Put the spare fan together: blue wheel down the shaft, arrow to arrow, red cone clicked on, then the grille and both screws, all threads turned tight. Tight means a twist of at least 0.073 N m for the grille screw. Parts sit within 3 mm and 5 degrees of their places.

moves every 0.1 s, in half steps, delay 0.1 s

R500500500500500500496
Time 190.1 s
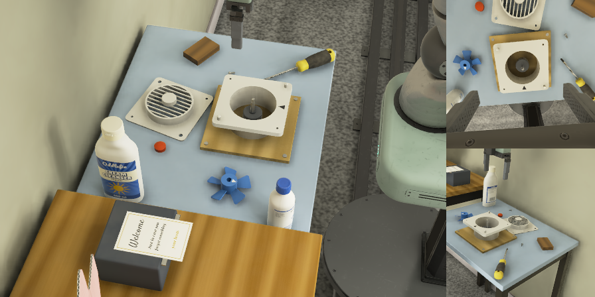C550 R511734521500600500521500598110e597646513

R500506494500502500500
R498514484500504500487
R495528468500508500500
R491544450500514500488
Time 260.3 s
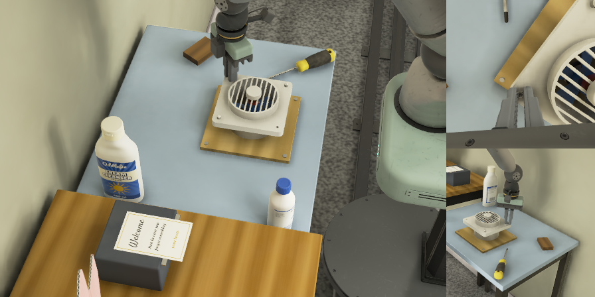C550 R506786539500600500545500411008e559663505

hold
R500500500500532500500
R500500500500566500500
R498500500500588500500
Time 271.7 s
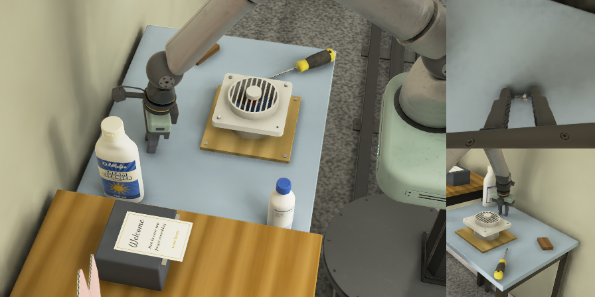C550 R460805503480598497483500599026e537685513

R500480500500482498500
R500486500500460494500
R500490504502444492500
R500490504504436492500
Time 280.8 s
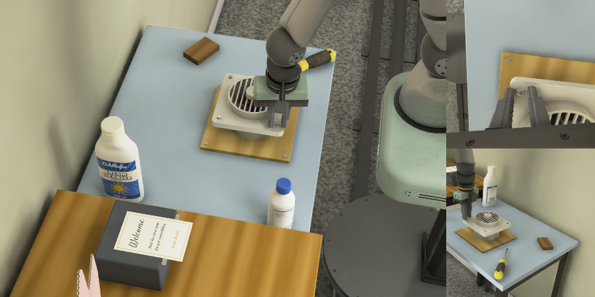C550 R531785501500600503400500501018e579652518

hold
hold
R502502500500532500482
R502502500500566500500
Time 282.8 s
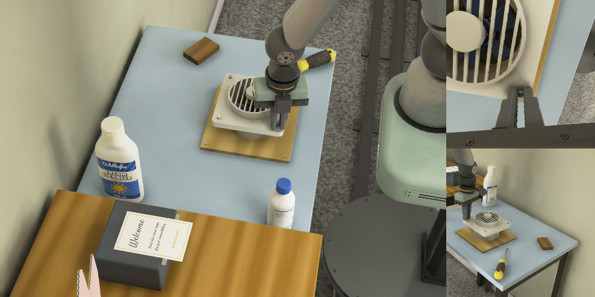C550 R531786501500600500599500487008e580651499

R500500500500608500500
R500500500500608500500e504502484
R500500500500608500500
R500500500500606500500
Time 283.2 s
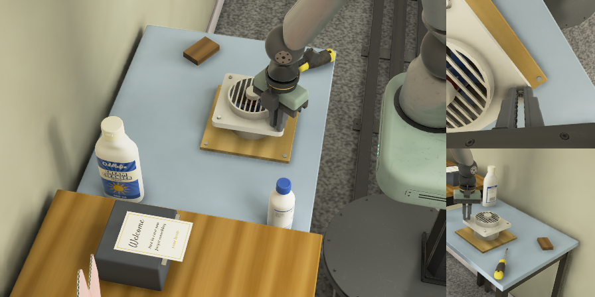C550 R531786501500600500565500424008e581652496

R502500500500594500500
R500500500500576500500e503506460
R500500500500544500500
hold
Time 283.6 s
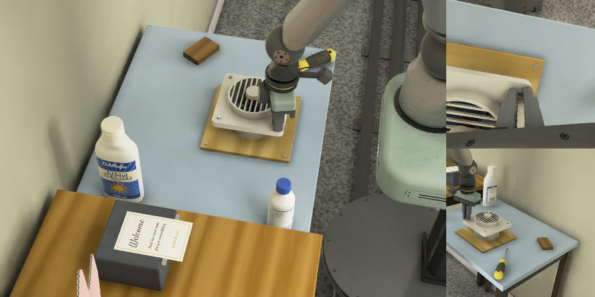C550 R531786501500600500500500400008e582653490

hold
R500500500500468500510e502502492
R500500500500434500508
R500500498500410500500
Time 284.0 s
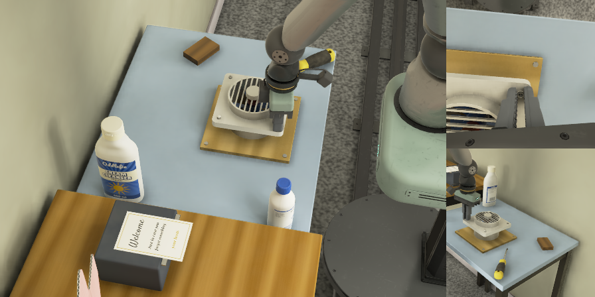C550 R531786501500600500503500400018e582653488

R500498500500398500500
R500500500500394500500
R500500500500392500500
R500500500500392500500
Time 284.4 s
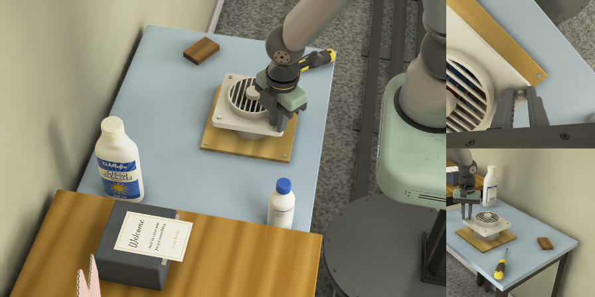C550 R531786501500600500570500429016e581652493

R500500500500392500500
R500500502500392500500
R500500500500392500500
R500500500500392500500
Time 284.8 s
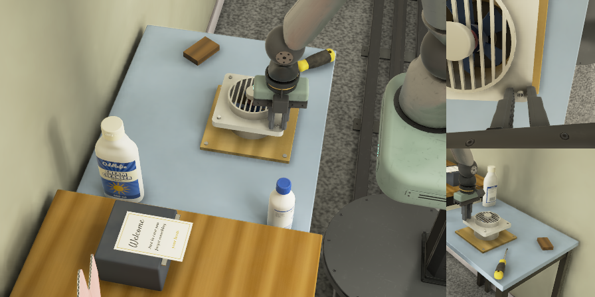C550 R531786501500600500600500503016e581652498

R500500500500392500500
R500500500500392500500
R500500500500392500500
R500500500500392500500
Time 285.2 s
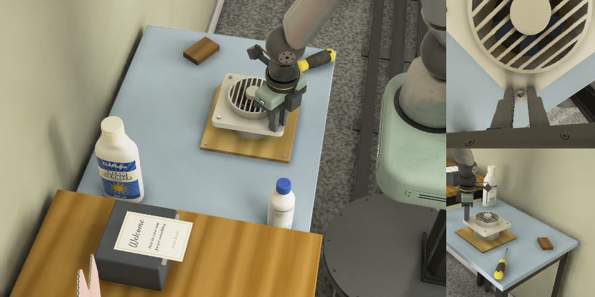C550 R531786501500600500565500576016e580651503

R500500500500392500500
R500500500500392498500
R500500500500392500500
R500500500500392500500
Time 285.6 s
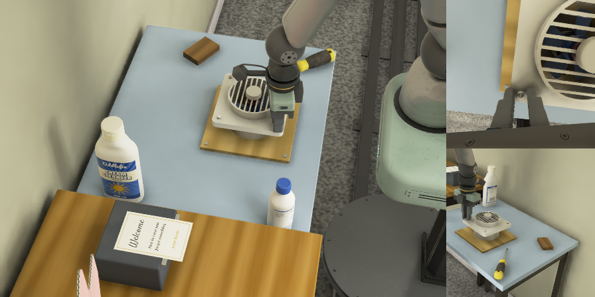C550 R531786501500600500478500598016e580651509

R500500500500392500500
R500500498500392500500
R500500500500394500500
R500500500500394500500
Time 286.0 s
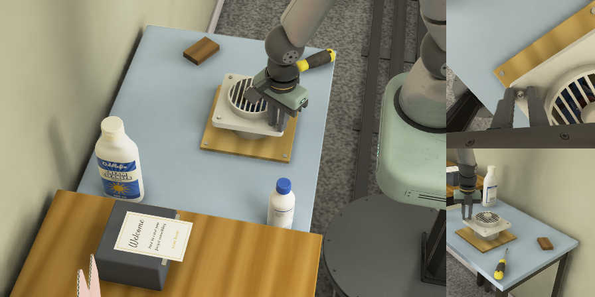C550 R531786501500600500419500558016e579651513

R500500500500392500500
R500500500500392500500
R500500500500392500500
R500500500500392500500
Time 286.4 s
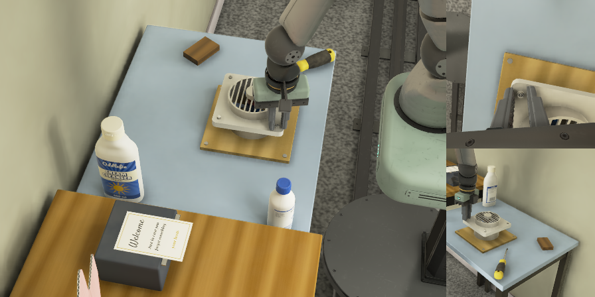C550 R531786501500600500402500480016e578652518

R502500500500394500500
R500500500500406500500
R500500500500428500484
R500500500500488500500
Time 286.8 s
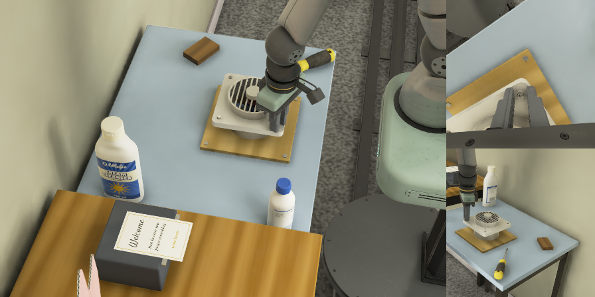C550 R531786501500600500444500417016e578653523

R500500500500550500500
R500500500500586500500
R500500500500602500500
R500500500500610500500
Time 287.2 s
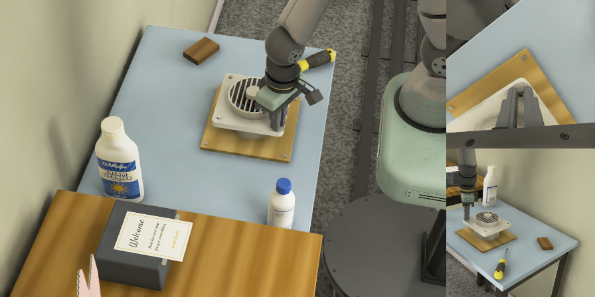C550 R531786501500600500427500432008e578653522

R500500500500610500500
R500500500500608500500
R500500500500608500500
R500500500500610500500
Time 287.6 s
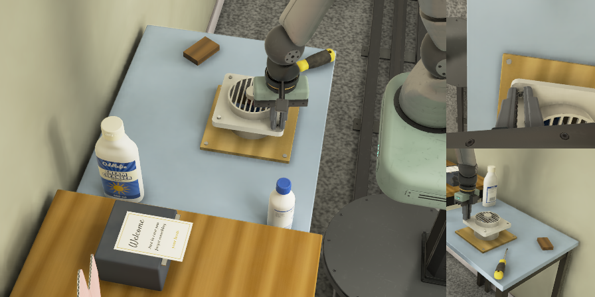C550 R531786501500600500400500508008e579652516

R500500500500610500500
R500500500500608500500
R500500500502608500500
R500500500502610500500
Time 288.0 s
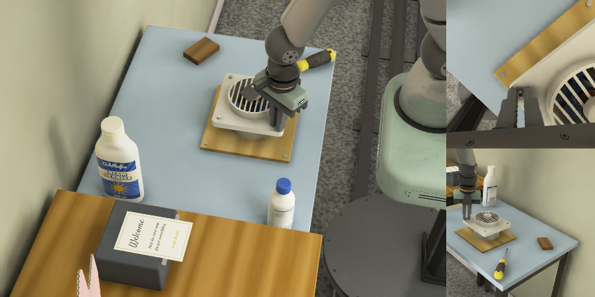C550 R531786501500600500439500579008e579651511

R500500500500610500500
R500500500500608500500
R500500500500608500500
R500500500500608500500
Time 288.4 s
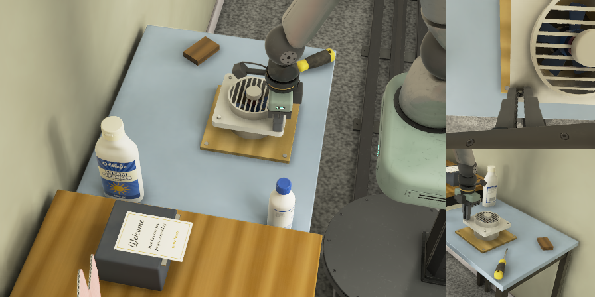C550 R531786501500600500518500598008e580651506

R500500500500610500500
R500500500500610500500
R500500500500608500500
R500500500500608500500
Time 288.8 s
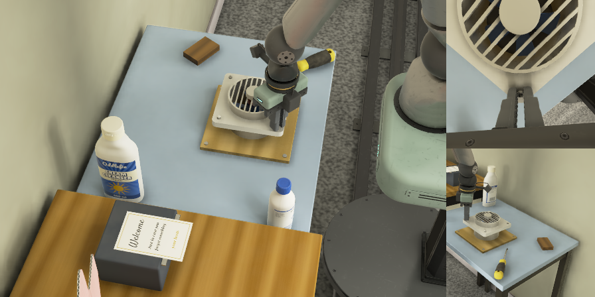C550 R531786501500600500585500553008e580651502

R500500500500610500500
R500500500500610500500
R500500500500608500500
R500500500502608500500
